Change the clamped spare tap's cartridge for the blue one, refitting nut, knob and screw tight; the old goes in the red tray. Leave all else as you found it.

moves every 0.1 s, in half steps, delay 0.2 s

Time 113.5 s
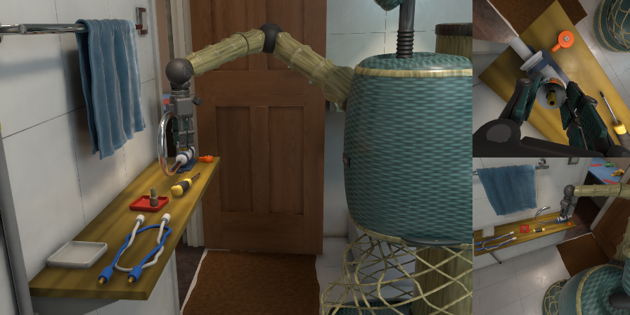C516 R454588633500600500536500407042e535510720

R501510496500604500500e502474487
R501510496500604500500e502474487
R501510496500606500500e504472484
R501510496500606500500e503470482
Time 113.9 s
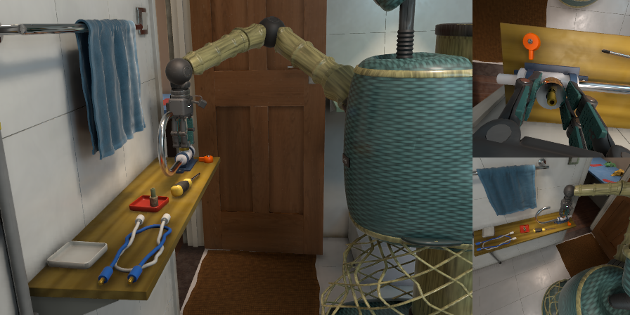C516 R454589633500600500451500413042e536503717

R501510496500604500500e505468480
R501510496500604500500e504466478
R501510496500604500500e503464476
R501510496498606501500e505462474
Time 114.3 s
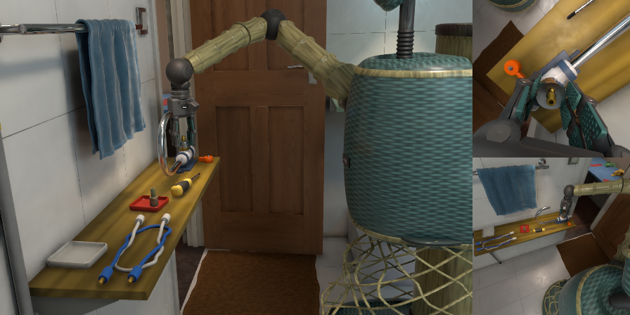C516 R454589633500600500403500475042e538495713

R501510496498608501500e506460469
R501512496500598500500e504464470
R503512495500566500500e504464470
R503512495498540501500e506438442
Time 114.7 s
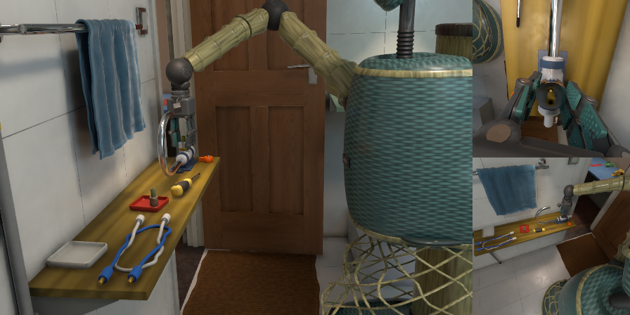C516 R454589633500600500410500543042e539489708

R503512495500532500500e511406403
R503510495500532500500e510404385
R503510497500532500500e508416383
R503510497500532500500e505430386
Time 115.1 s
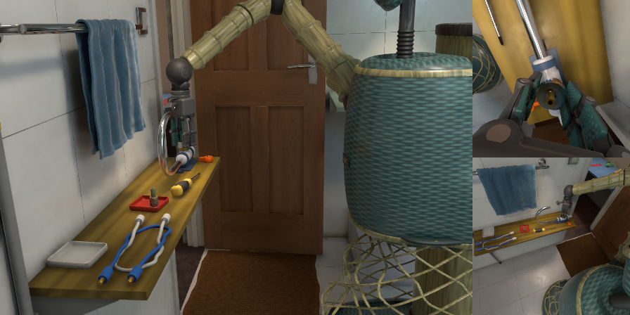C516 R454589633500600500430500572042e542469689

R501510498500532500500e504444391
R501508498500538500500e502448377
R502508499500544500500e499452359
R502508499500548500500e497462353
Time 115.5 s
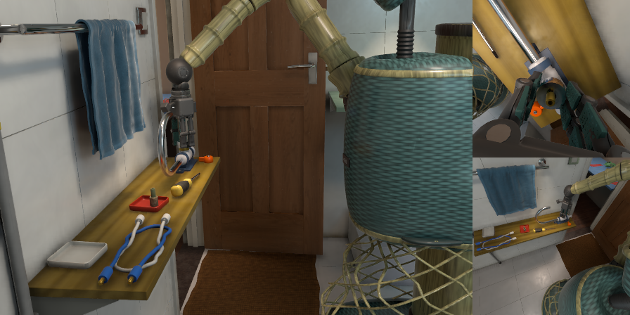C516 R454589632500600500451500587042e543456664

R502508499500550500500e494474356
R502506499500552500500e492486357
R502506499500554500500e489496353
R502504499500550500500e489506368
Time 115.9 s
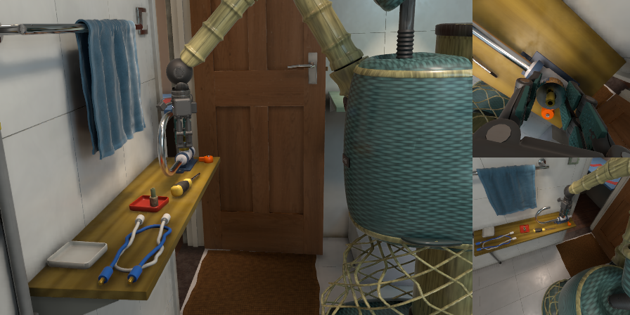C516 R454589632500600499481500598042e543450641

R502504499500528500500
hold
R502504499500502500500
hold
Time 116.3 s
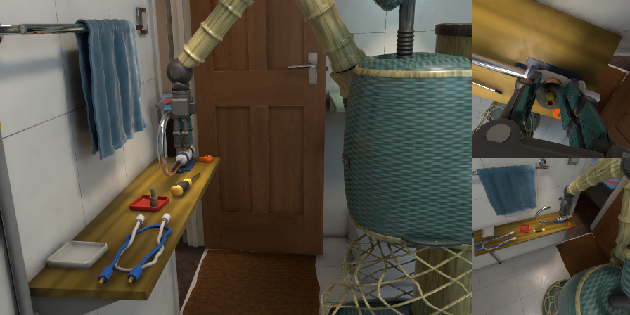C516 R454590632499600500508500600042e542450616

hold
R502502499e497504482
R502500499500500500512e497504476
Re499502488
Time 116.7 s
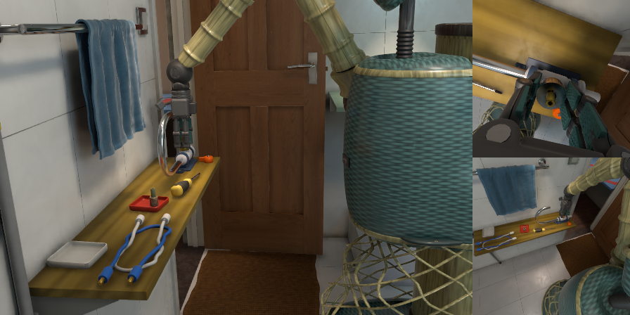C516 R454590632500600500509500600042e542450614

hold
hold
R499498498500494500500
R499496498502474499500e500502494
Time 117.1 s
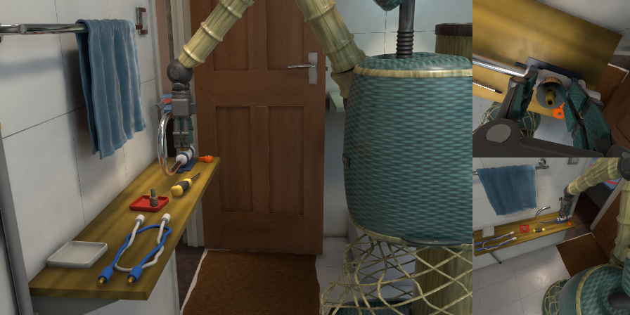C516 R455590632500600500509500600054e542450613

R500494500502450499500e500502485
R500496500500430500500e502498514
R500498500500418500500
R501500502500408500500e505492582
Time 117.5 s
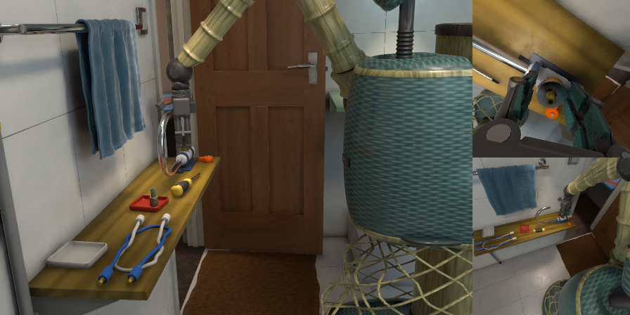C516 R454589632500600500482500598054e542450612

R500500500500396500500
R500502500502392499500e503502603
R500502500502392499500
R499502498500390500500
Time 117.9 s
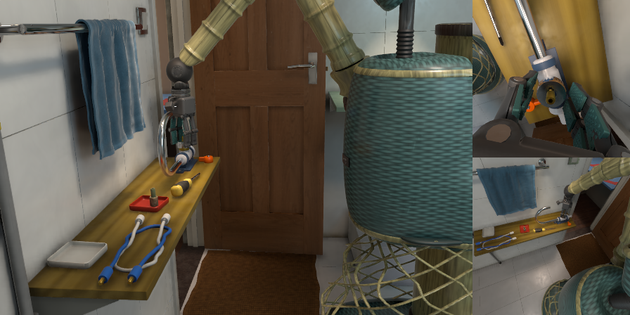C516 R454589632500600500414500551054e543449633

R501500498500390500500e501518606
R502500499500392500500
R500502500500392500500
R499502498500390500500e495538599
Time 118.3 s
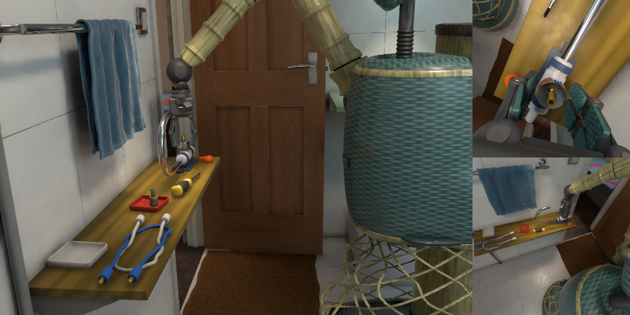C516 R455589632500600500405500470054e544453656

R499500498502392499500
R500500500502392499500e494546593
R499500498500390500500
R500502500500390500500
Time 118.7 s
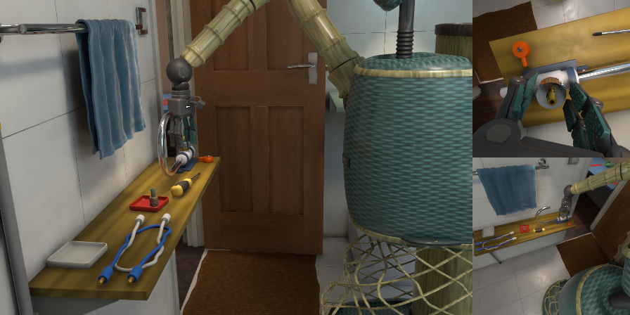C516 R454589632500600500459500409054e543461676

R502502499500392500500e493556577
R501500498500392500500
R500502500500390500500e489556563
R500502500502390499500
